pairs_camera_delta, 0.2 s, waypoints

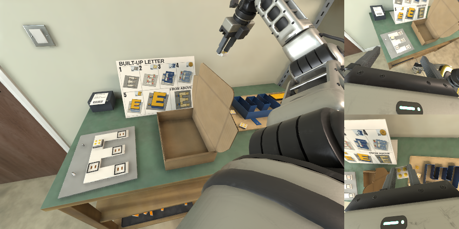R 224 -284 561, -18 44 88, 90 -29 32, 31. L -360 56 100, 27 2 96, 93 23 -27, 110. Base. Head -44 40. Camera 477, 0 -76 -65

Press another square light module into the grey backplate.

R: position x=-81 y=+9 z=-58 rotation rx=-0.5 ry=-3.0 rz=-1.9 grip=-30 | L: position x=+0 y=+0 z=+1 rotation rx=+0.2 ry=-0.1 rz=+0.1 | head pan=+0.6 tilt=+0.1
